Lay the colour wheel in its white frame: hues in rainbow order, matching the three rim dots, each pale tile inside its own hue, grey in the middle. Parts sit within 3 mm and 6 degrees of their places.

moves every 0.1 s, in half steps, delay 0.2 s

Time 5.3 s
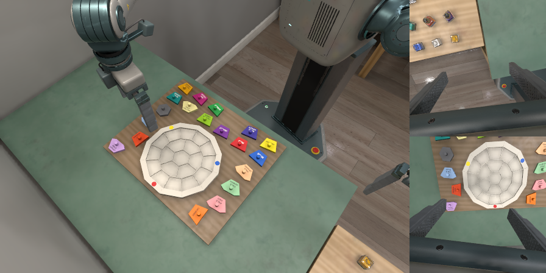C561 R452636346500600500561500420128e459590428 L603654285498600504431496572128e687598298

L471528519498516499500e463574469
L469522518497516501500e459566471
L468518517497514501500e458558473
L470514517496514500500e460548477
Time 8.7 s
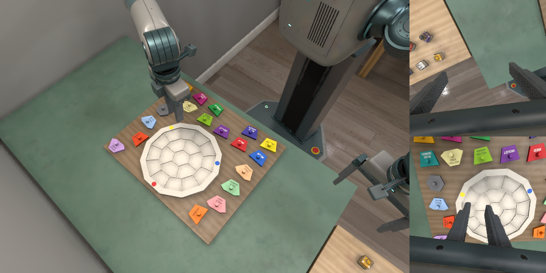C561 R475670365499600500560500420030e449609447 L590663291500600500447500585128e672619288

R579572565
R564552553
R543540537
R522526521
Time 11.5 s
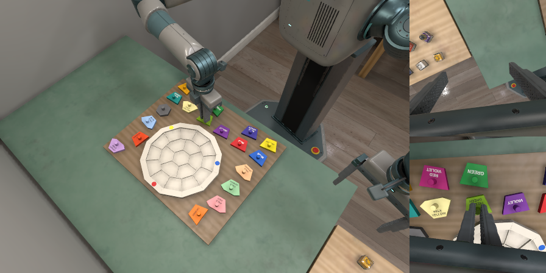C561 R493694380500600500560500420010e449623452 L590663292500600500447500585122e672619288

R483444489500582500500 L445530553500552500500e428544475
R479470484500610500500 L427540569500570500478e405544470
R474490481500628500500 L415546581500580500500e392540469
R474496481500634500500 L413548584500584500479e385532471
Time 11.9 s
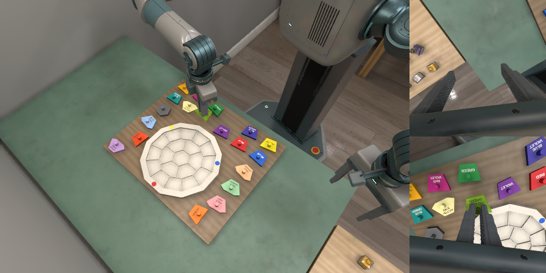C561 R491684378500600500522500402010e448617451 L582668299500600500471500596073e662625285

R474498481499634502500 L413548587499584502500e382524476
R475498479499634502500 L413548587499584502478e380520480
R475498479499634502500 L413548587499584502500e377516485
R475498479497636501500 L413548584502584501500e373524494
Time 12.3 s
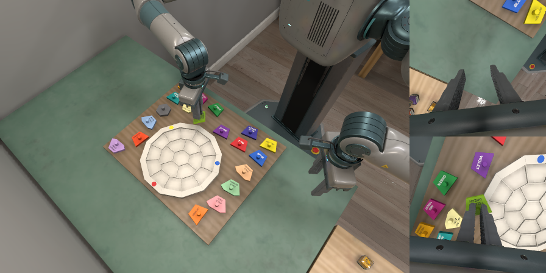C561 R486683374500600501445501416010e449618450 L566677313500600500522500598030e641630280

R475500479497636501500 L413548584502584501500e369530504
R474500481497636501500 L412544586502584501500e370518507
R474500481500634500500 L413530587502584501500e365510513
R476498482500630500500 L417512582499582502500e369506518
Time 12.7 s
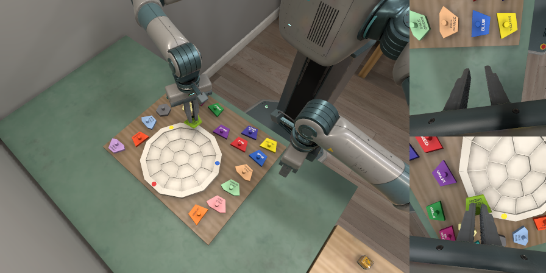C561 R482684370500600500401500483010e449619449 L551685328501600500567499574030e619634280

R481500485500604500500 L435504565499564502500e397508520
R487506491499572502500 L455506545501544503500
R495524497499538502500 L478514524502522501500
R500538500 L492520512
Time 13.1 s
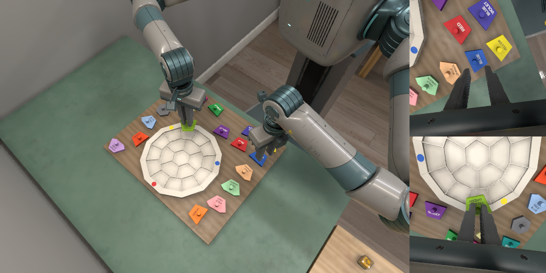C561 R478684367500600500412500547010e450620447 L539688339501600500591500541030e600635283

R502534501
L501508503
L499502502499500502500
hold
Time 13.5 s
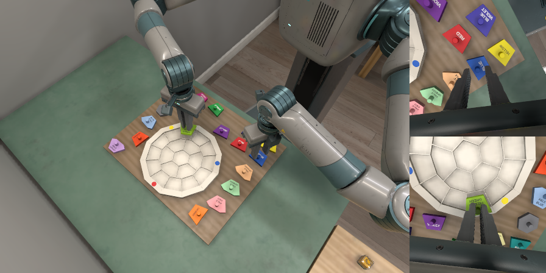C561 R478690367500600500415500553010e450624447 L538691340500600500593499538030e598637284

L502498501
hold
hold
hold
hold
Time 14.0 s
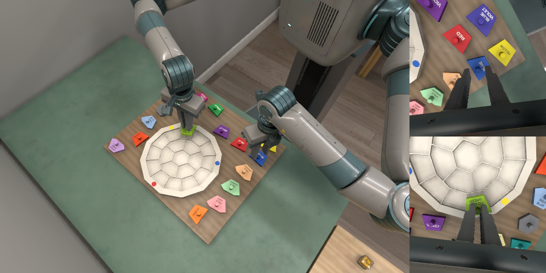C561 R478690367500600500415500553010e450624447 L538691340500600500593500538030e599637284

L502498501
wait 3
R499498497
R498500496 L501500503
R498508496 L501514503
R498518499 L502528504
R500524500 L502534504
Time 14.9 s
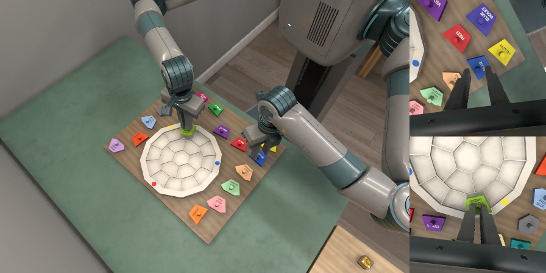C561 R477690366500600500415500553010e450624447 L538691340500600500593500538030e599637284

R502522501 L503528502
R502518501 L502518501
R502514501500500500519 L502506501500500500470
L501500503
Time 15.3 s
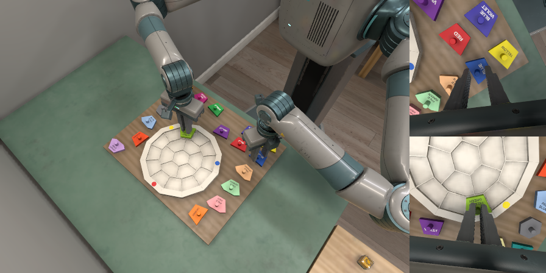C561 R477694366500600500415500553010e451626447 L538696340500600500593500538030e600640284

hold
R501500503
R501496503 L501494503
R501476503 L501476503
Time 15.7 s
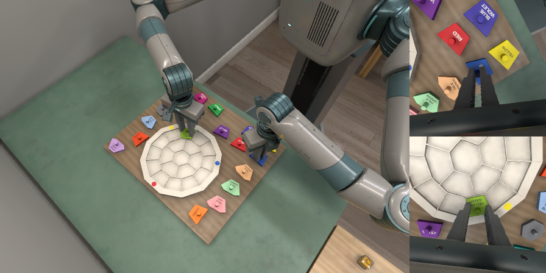C561 R477695366500600500415500553029e451627447 L538697340500600500593500538010e600640284

R502454504 L499452502500496500500
R502448511 L486430500500480500500e475454494
R503458525 L472424499500456500500e463434495
R500474540 L450442496500424500500e455446500
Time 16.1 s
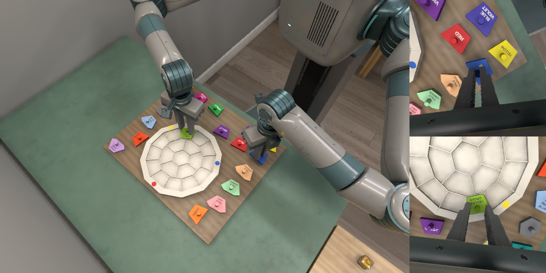C561 R477690366500600500415500553029e450624447 L537691340500600500591500541010e598636284

R501486553 L434468496500398500500
R503496559 L425490495500382500500
R503498562 L421496494500376500500e443490518
R503498562 L421498494500374500500e443478518
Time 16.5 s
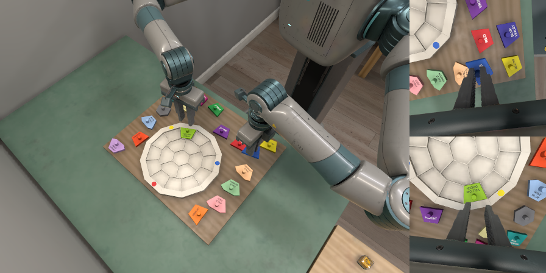C561 R477687374500600499415500553029e448622454 L527683339500600500557500582010e590630285

R504498564 L421498494499374502500e445480519
R504498564 L422498492499374502500
R505500563 L421498494499374502500
R503498562 L421498494499374502500
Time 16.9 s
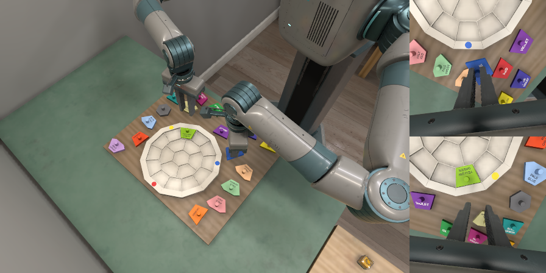C561 R478687385500600499415500553029e446622464 L513684338501600500485500599010e580627288

R504500560 L425500495499380502500
R505502548 L441504495499404502500
R504508534 L462508497499434502500
R504516517 L481524497499466502500
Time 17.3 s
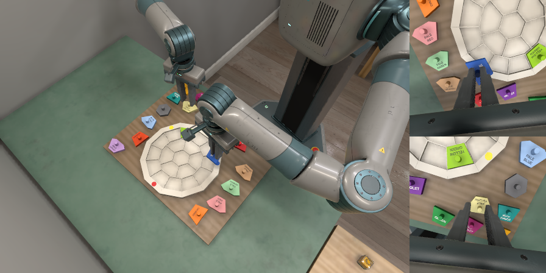C561 R478687395500600499415500553029e445623473 L500684337501600500424500565010e571629293

R503522507 L494538498
R502518501 L500534500500496500500
hold
hold
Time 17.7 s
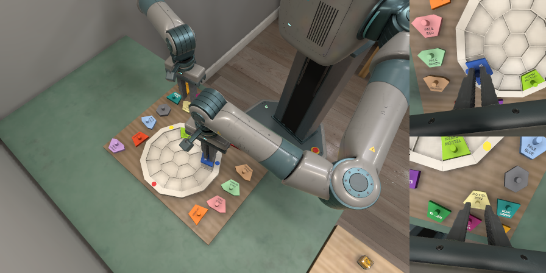C561 R478690397500600500415500553029e445625475 L497689337500600500415500553010e570632294

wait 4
R503498499
hold
hold
R503498499
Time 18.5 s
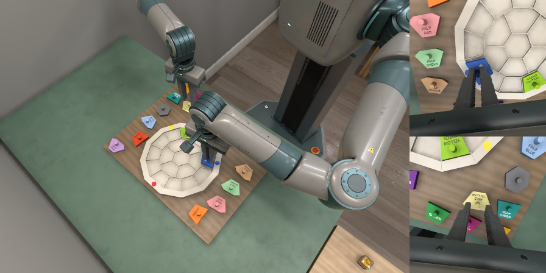C561 R478691397500600500415500553029e445625475 L497690337500600500415500553010e570633295

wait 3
R503514499 L503508499
R501528498 L504516498
R501536498 L504522498e506508499
R501530498 L503522499
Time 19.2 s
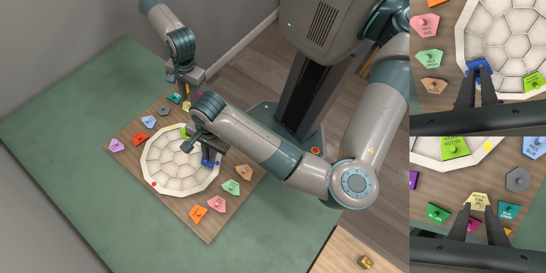C561 R478693396500600500415500553029e446626474 L497691337500600500415500553010e570634295

L503518499
R502506501500500500471 L502514501500500500519
hold
hold
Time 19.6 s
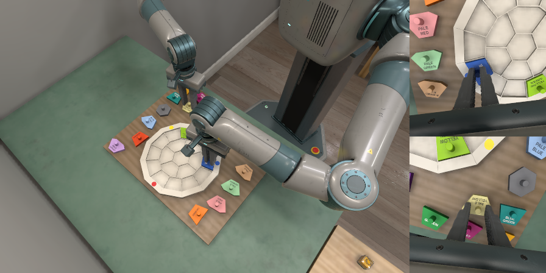C561 R478697396500600500415500553020e446628474 L497695336500600500415500553012e571635295

L502500501
R502496501 L502496501
R502476501 L503476499
R501452498500498500500 L504454500
R499428480500486500500 L517450496
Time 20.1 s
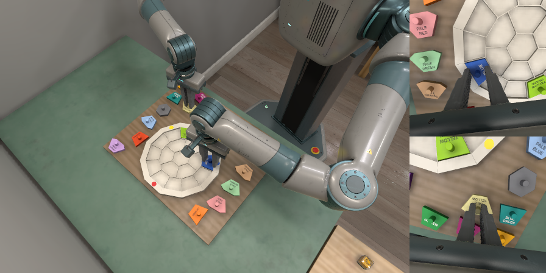C561 R478697396500600500415500553010e446628475 L497695336501600500415500553029e571635295

R490422456500472500500 L531460492
R483442423500452500500e503458426 L554478482
R476470397500436500500 L570490476
R474490381500426500500 L580498475
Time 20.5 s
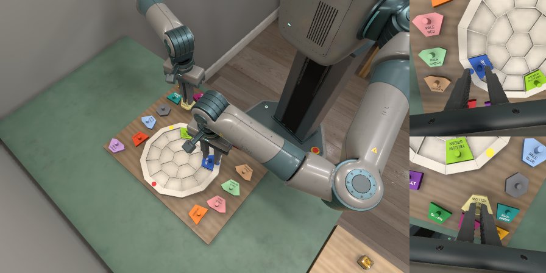C561 R477686392500600500410501544010e445621468 L500688335500600500415500553029e574631292

R473496376499422502500 L583498475
R470496376498422503500 L584498476
R471498382496424502500 L580498475500500500500e575494472
R477502407497440501500 L564502482
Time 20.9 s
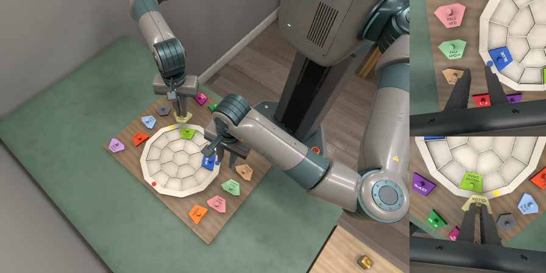C561 R472684371501600501400501501010e449619450 L514687331500600500415500553029e587632286

R484510435497458501500 L544508488
R491526466 L524516496
R496540488 L509518501
R500534500499498502500 L503514502
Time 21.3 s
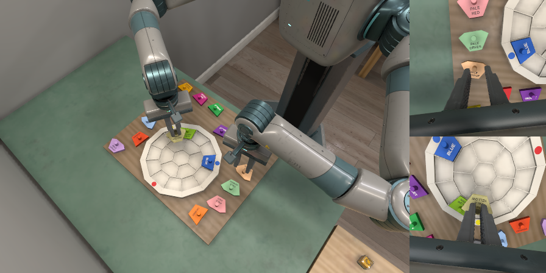C561 R468684356501600501405501468010e453619439 L524688327499600500415499553029e596632283

R501518503
hold
hold
hold
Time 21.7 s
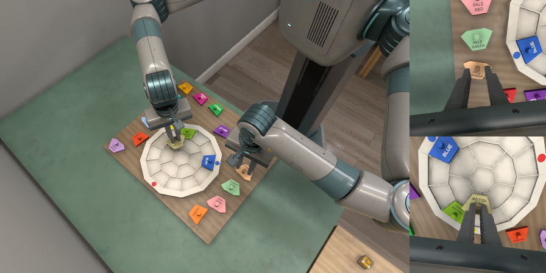C561 R468690355500600500406500466010e453621438 L525691327500600500415500553029e596633283

hold
hold
R501498503
R500498504
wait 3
R501508503500498500500 L500514500
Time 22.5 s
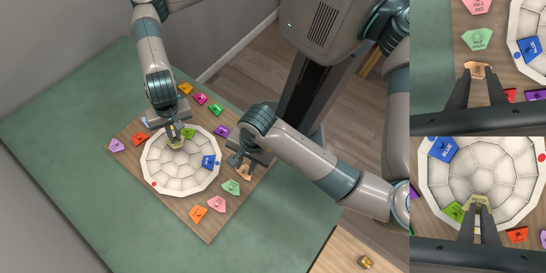C561 R468690355500600500406500466010e453621439 L525691327500600500415500553029e596633283

R500518504 L500530500
R501524503 L502536501
R501522503 L502530501
R501518503 L501518503
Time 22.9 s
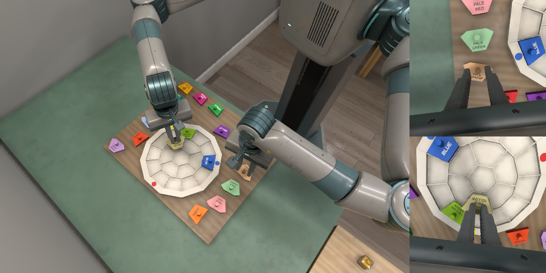C561 R468692355500600500406500465010e453623439 L525695327500600500415500553029e597635284

R501514503500500500519 L502506501500500500471
L501500503
hold
hold
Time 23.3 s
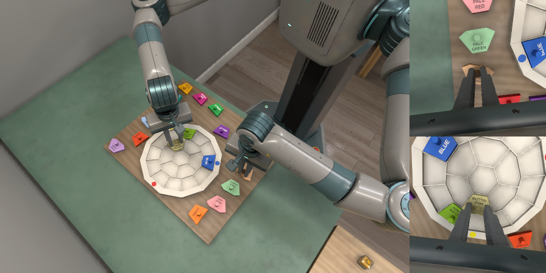C561 R468695355500600501406501465029e453624439 L525697327500600500415500553010e597636284

R502494501 L502494501
R502474501 L502476501
R498454503 L496452502500502500500
R479448503 L473430509500510500500
R455458504 L443422518500522500500
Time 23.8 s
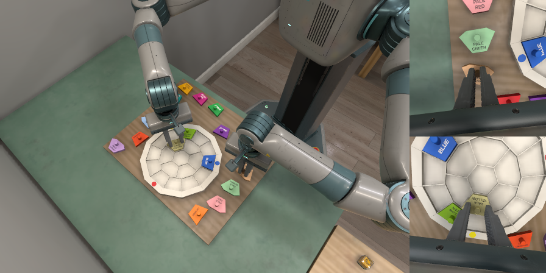C561 R468694355500600501406500465029e453622439 L525695327500600500415500553010e597635283

R422476502 L403442528498538499500
R395488504 L369470537498552499500
R381496504 L350490541500558500500e364480560
R375498505 L342496543499562502500
